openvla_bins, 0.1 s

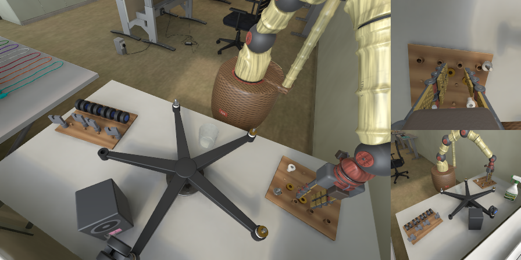R 387 231 602, -6 62 78, -90 -37 22, 37. Base. Camera 679, 6 -63 -78

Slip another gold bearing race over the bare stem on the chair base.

133 130 136 129 128 125 72 128 128 128
